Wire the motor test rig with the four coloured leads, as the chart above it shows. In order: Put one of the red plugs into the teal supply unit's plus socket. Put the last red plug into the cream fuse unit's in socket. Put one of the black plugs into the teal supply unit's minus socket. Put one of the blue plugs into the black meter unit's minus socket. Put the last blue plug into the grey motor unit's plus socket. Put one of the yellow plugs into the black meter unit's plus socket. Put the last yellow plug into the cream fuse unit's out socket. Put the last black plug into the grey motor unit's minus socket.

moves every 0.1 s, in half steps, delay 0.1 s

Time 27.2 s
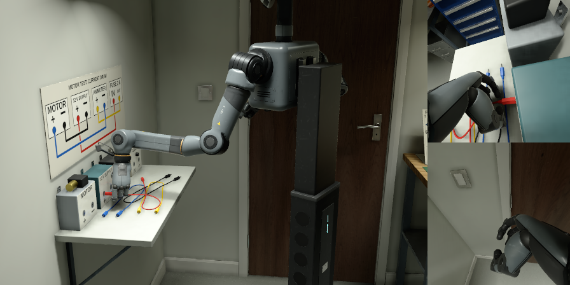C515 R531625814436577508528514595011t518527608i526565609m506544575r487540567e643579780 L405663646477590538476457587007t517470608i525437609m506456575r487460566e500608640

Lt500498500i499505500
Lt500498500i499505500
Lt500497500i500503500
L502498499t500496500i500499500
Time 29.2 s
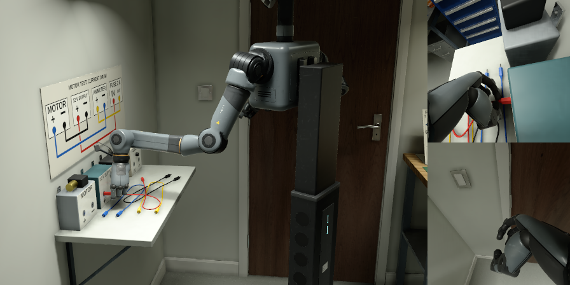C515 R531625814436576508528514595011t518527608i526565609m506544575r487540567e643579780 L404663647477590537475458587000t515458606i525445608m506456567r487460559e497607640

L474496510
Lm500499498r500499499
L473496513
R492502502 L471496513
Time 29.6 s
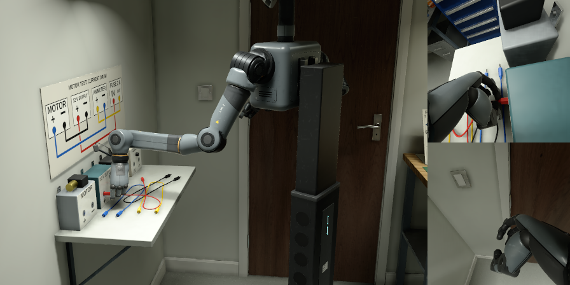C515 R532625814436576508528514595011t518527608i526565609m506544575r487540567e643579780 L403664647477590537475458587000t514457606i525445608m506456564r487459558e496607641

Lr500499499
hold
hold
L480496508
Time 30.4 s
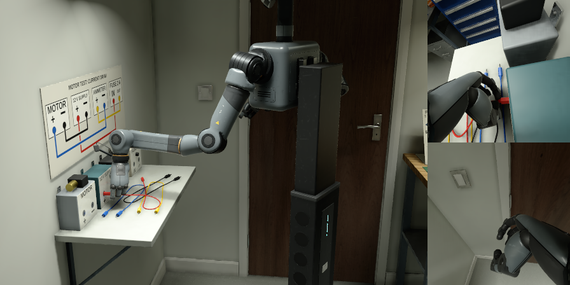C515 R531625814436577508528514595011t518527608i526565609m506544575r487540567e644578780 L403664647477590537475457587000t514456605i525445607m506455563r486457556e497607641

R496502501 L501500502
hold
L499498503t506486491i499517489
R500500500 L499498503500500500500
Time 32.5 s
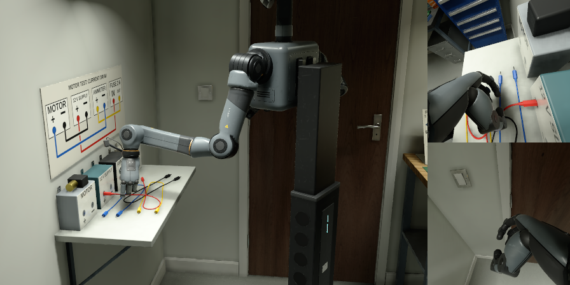C515 R530625814436577508528514595011t518527608i526565609m506544575r487540567e643579780 L414658643477590538476457587011t517473608i526434609m506456575r487460566e508611636

hold
L505494515499508503500
L510488532495516506500
L515484548494524508500e520504492
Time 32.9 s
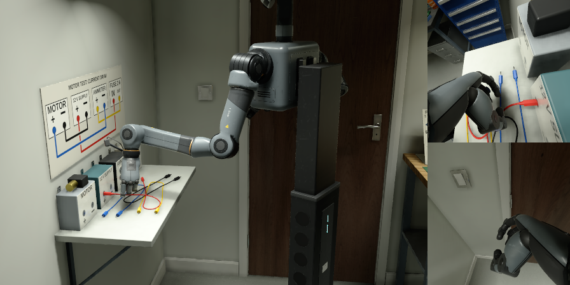C515 R531625814436577508528514595011t518527608i526565609m506544575r487540567e643579780 L414657644477590538478457588011t517473608i526434609m506456575r487460566e509611636

L516482558493532511500
L513486563493534511500
L508492567493534511500
L506496567493534511500
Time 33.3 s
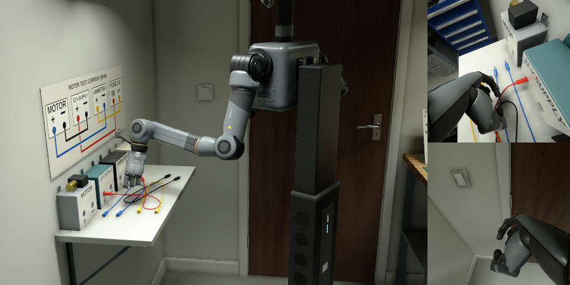C515 R531625814436577508528514595011t518527608i526565609m506544575r487540567e643579780 L418654656479590538500461592011t517473608i526434609m506456575r487460566e513612634

L504498568493536511500
L504498568493536513500
L504500566493534513500e498498492
L504500566493534511500e493496492
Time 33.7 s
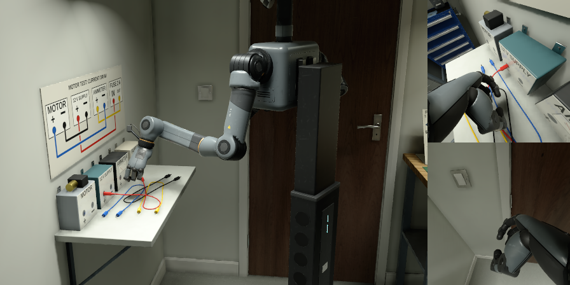C515 R531625814436577508528514595011t518527608i526565609m506544575r487540567e643579780 L419653670481591538527468591011t517473608i526434609m506456575r487460566e515612634

L504500568493534511500
L504500568493536513500
L504500568493536513500
L504498566493534511500
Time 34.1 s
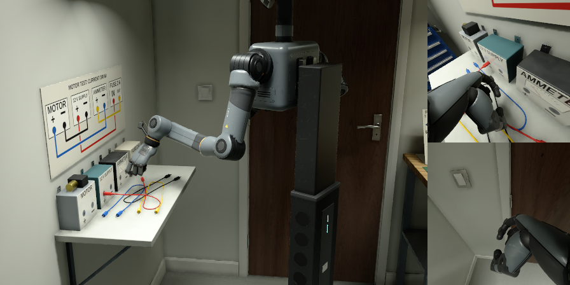C515 R531625814436577508528514595011t518527608i526565609m506544575r487540567e643579780 L420654685484591538553476582011t517473608i526434609m506456575r487460566e513611633

L504500568493534511500
L504506568493534513500
L504514568493534513500e482496502
L504528561493532511500
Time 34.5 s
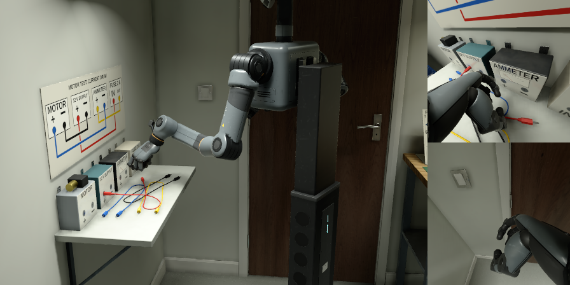C515 R531625814436577508528514595011t518527608i526565609m506544575r487540567e643579780 L421654699485592536573486566011t517473608i526434609m506456575r487460566e510611635

L504542553494526508500
L502546539497518505500
L501538525499512504500
L501522510
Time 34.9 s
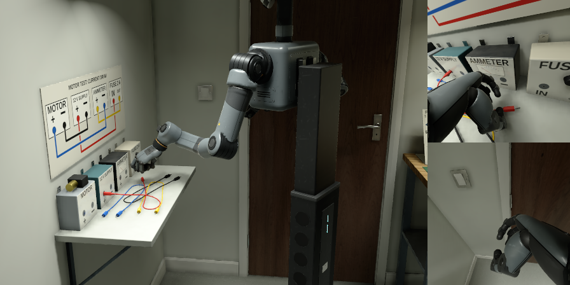C515 R531625814436577508528514595011t518527608i526565609m506544575r487540567e643579780 L422662711487593535586493551011t517473608i526434609m506456575r487460566e507611637

hold
hold
hold
hold
L495522504
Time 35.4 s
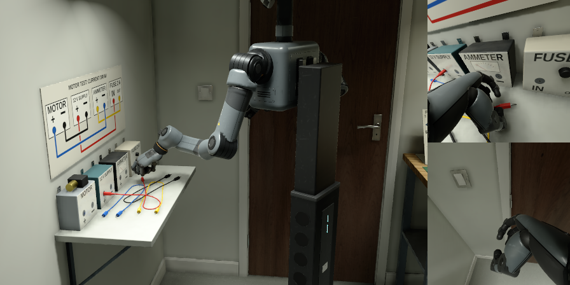C515 R531625814436577508528514595011t518527608i526565609m506544575r487540567e643579780 L422665712486593535587494549011t517473608i526434609m506456575r487460566e507611638

L491542505
L493544504500502500500
L496534501
L500520500
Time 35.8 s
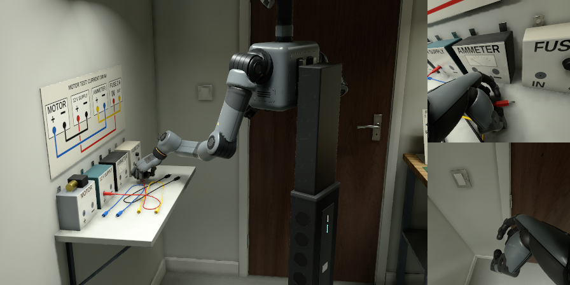C515 R531625814436577508528514595011t518527608i526565609m506544575r487540567e643579780 L421672713487593535587494549011t517473608i526434609m506456575r487460566e506611640

hold
hold
hold
hold
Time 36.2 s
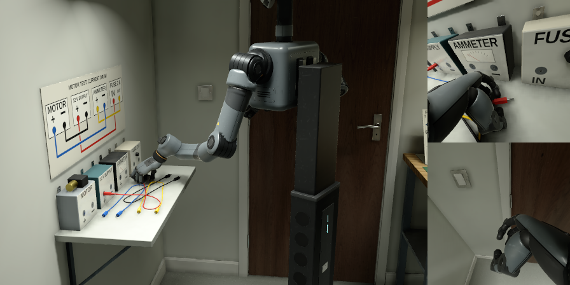C515 R531625814436577508528514595011t518527608i526565609m506544575r487540567e643579780 L421674713487593536587494548011t517473608i526434609m506456575r487460566e506611641

hold
L499500498
hold
L499500498
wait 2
L500502500
L500506500
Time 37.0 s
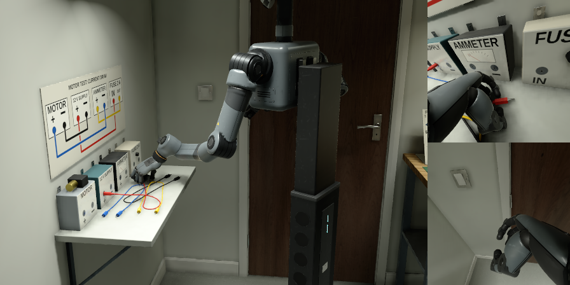C515 R531625814436577508528514595011t518527608i526565609m506544575r487540567e643579780 L421674713487593535587494548011t517473608i526434609m506456575r487460566e506611640

hold
hold
hold
Lt500499500i500503500
Lt500497500i500505500
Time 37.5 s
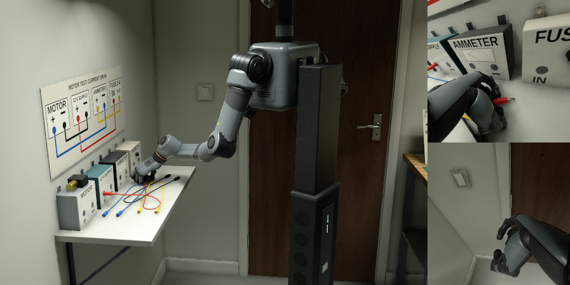C515 R531625814436577508528514595011t518527608i526565609m506544575r487540567e643579780 L421675713487593535587494548011t517472607i526434609m506456575r487460566e506611641

hold
Lt500497500i500505500
Li500505500
Lt500498501i500505500
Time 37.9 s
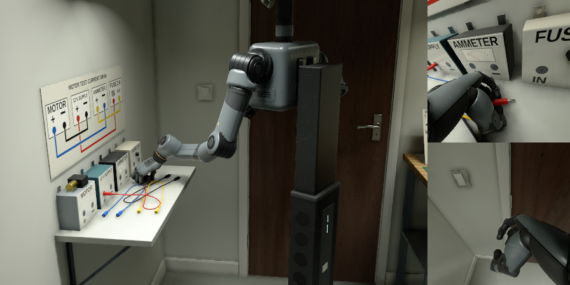C515 R531625814436577508528514595011t518527608i526565609m506544575r487540567e643579780 L421675713487593535587494548006t518470607i525439609m506456575r487460566e506611641

Lt500498501i500505500
Lt500501500i500501499
Lt500497499i500504498m500500499r500500499
Lt500496499i500505498m500500498r500499498
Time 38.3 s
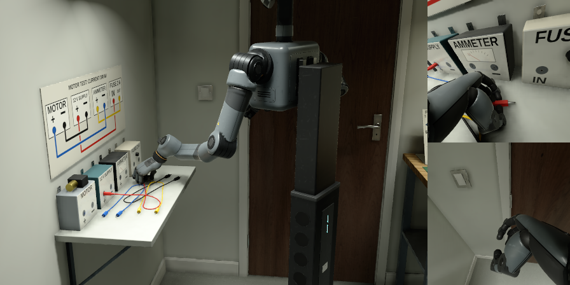C515 R531625814436577508528514595011t518527608i526565609m506544575r487540567e643579780 L421674713487593535587494548003t518469607i525443609m506456575r487460566e506611641

L500500500m500500497
L499494498r500500498
L502488499t500496499i500504498m500500498r500500499e496496493
L506478498t501495499i500504498r500500499
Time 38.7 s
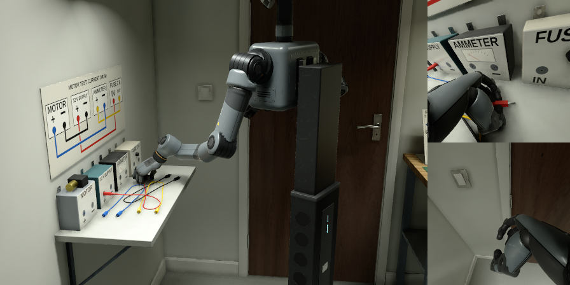C515 R531625814436577508528514595011t518527608i526565609m506544575r487540567e643579780 L421674713487593535587494548001t517468607i525445609m506456572r487459564e506611640

L512472498t501494498i500505497m500500498r500500499
L520468496i500506497m500500497r500500497
L522466497t501493497m500500497
L514478498i499507496m500500497r500500497
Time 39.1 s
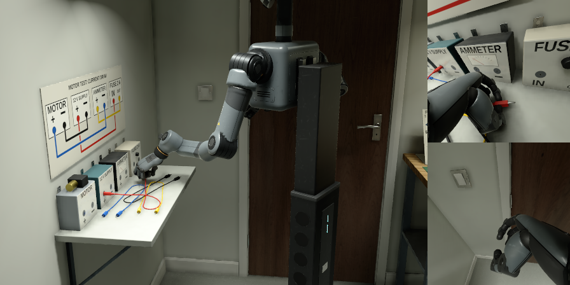C515 R531625814436577508528514595011t518527608i526565609m506544575r487540567e643579780 L423669712487593536587494548001t517468608i525445609m506456570r487459562e508611638

L504492501t501492497i499508496m500500497r500500497
hold
Lt502492497m500500497r500499498
hold
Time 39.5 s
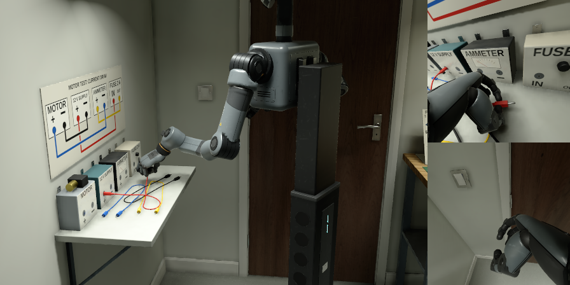C515 R531625814436577508528514595011t518527608i526565609m506544575r487540567e643579780 L425666712487593535587494548000t516468608i525446609m506456566r487459559e509611637

hold
Lm500499499r500499499
hold
hold
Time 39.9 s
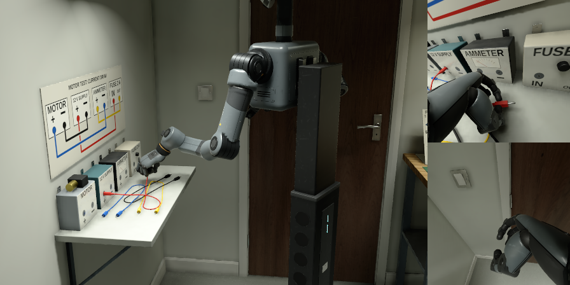C515 R531625814436577508528514595011t518527608i526565609m506544575r487540567e643579780 L425666712487593535587494548001t516468608i525446610m506456564r487458557e509611637

hold
L507492502505492494500
L514484504507486489500
L521476508512480486500
L526472509516474483500
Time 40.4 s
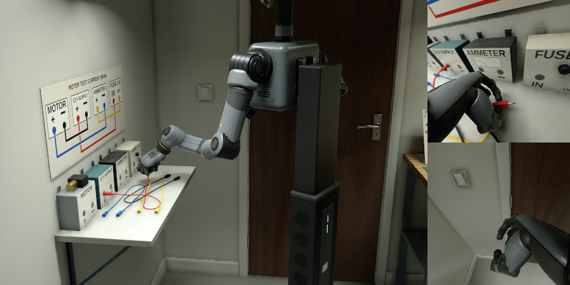C515 R531625814436577508528514595011t518527608i526565609m506544575r487540567e643579780 L426664713488592537584489553001t516468608i525446610m506455564r486458557e510611638

L524472509515472481500
L520476511515472481500e511506528
L517482514517472480500t502490496i499509494e501504523
L512490513517472480500t502492496i499508495r500499499e488500514
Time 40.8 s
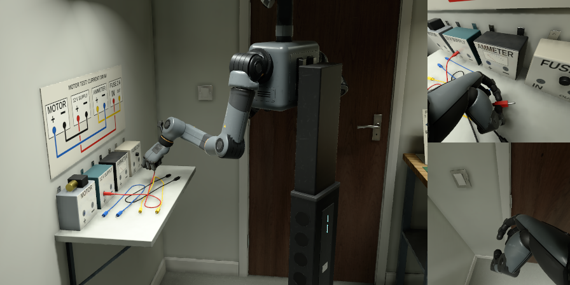C515 R531625814436577508528514595011t518527608i526565609m506544575r487540567e643579780 L432658715492588546570472566001t516468608i525446610m506455564r486458557e514613643

L507494517515472481500e483498514
L503496518515472481500e479496513
L503500518517472480500e481496512
L503500518517472480500e480494508
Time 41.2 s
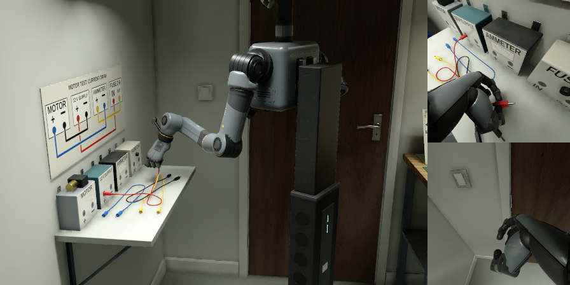C515 R531625814436577508528514595011t518527608i526565609m506544575r487540567e643579780 L434657719494583555549455574001t516468608i525446610m506455564r486457556e511613646

L503502518515472481500e488496516
L502500518517472482500t503491496e490498516
L503502518517472480500t503492497e488498510
L503500518515472481500e492498513
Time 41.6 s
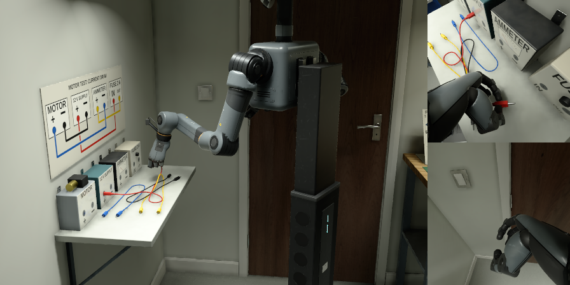C515 R531625814436577508528514595011t518527608i526565609m506544575r487540567e643579780 L434657723492577563526440576001t516468608i525446610m506455564r486457556e508612649

L503500518515474481500e490496509
L503504518517474480500e492498509
L497506518517472482500e497498518
L491510519517472482500
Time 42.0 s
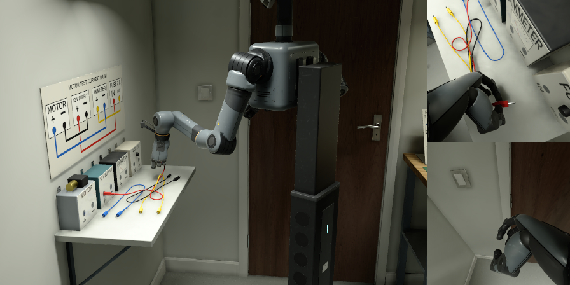C515 R531625814436577508528514595011t518527608i526565609m506544575r487540567e643579780 L435657727489570570500430571001t517468608i525446610m506455564r486457556e506611651

L486516521516474483500
L481522520512478484500
L479522519510482486500
L481518514508486491500
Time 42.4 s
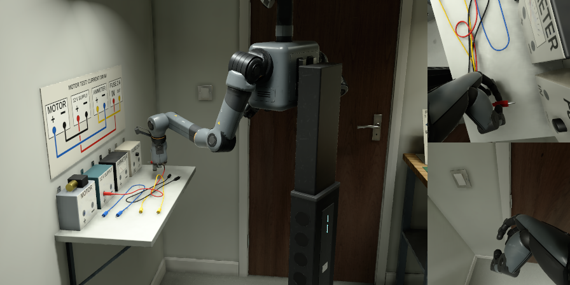C515 R531625814436577508528514595011t518527608i526565609m506544575r487540567e643579780 L432660732484564575478424561001t517468608i525446610m506455564r486457556e505611657

L489510505
L496502501502498499500
hold
hold
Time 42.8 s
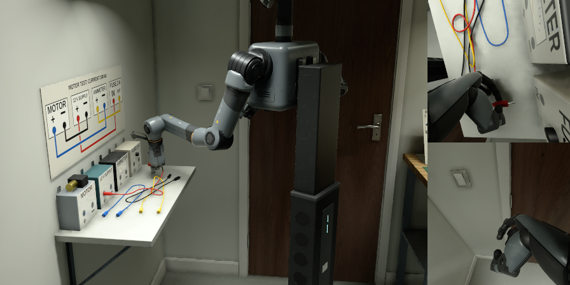C515 R531625814436577508528514595011t518527608i526565609m506544575r487540567e643579780 L429663734482562576471422556001t517468608i525446610m506455564r486457556e504610660

hold
hold
hold
L488500502
L473500502501500502500
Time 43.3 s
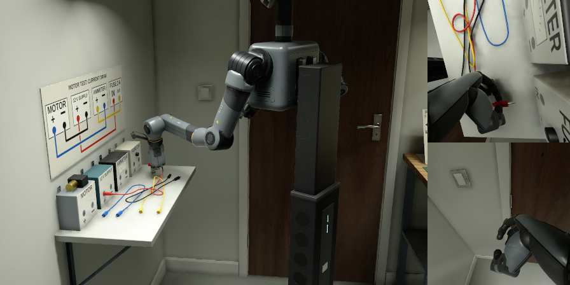C515 R531625814436577508528514595011t518527608i526565609m506544575r487540567e643579780 L429663734482562576471422556001t517468608i525446610m506455564r486457556e504610660

L459500504501502504500
L456500505
L461500504
L471500503501500502500
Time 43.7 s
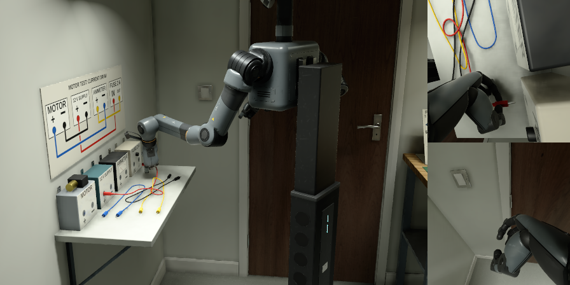C515 R531625814436577508528514595011t518527608i526565609m506544575r487540567e643579780 L420663735481561577473422556001t517468608i525446610m506455564r486457556e498607663

L482498502
L488498502
L492500500
L492500502
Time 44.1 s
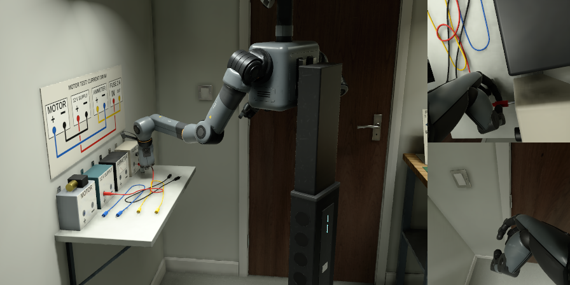C515 R531625814436577508528514595011t518527608i526565609m506544575r487540567e643579780 L417663735481561577474421556001t517468608i525446610m506455564r486457556e495605664

L492500502
L492500502
L494498502
hold
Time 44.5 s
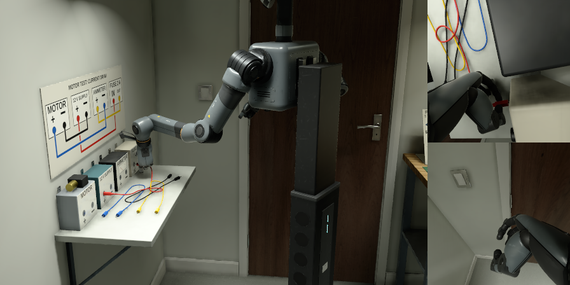C515 R531625814436577508528514595011t518527608i526565609m506544575r487540567e643579780 L415663735481561577473421556001t517467608i525446610m506455564r486457556e493604665

Lt502491496i499509494
Lt502489495i499511493
Lt502488494i499512492
Lt503487494i499513491
Lt503485493i499514490
L497500499t503484492i499515489
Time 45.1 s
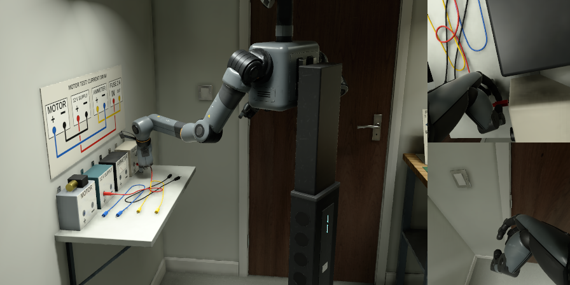C515 R531625814436577508528514595011t518527608i526565609m506544575r487540567e643579780 L415663735481561577473421556000t517467608i525446610m506455564r486457556e493604665

L495500497
L491500499
L490500501
L488500502
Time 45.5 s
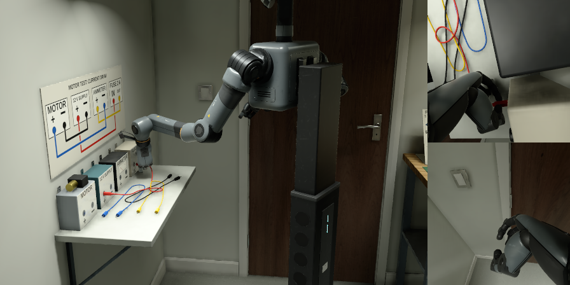C515 R531625814436577508528514595011t518527608i526565609m506544575r487540567e643579780 L414663735481561577473421556000t516467608i525446609m506455564r486457556e493604665

L488498502
L488498502
hold
hold
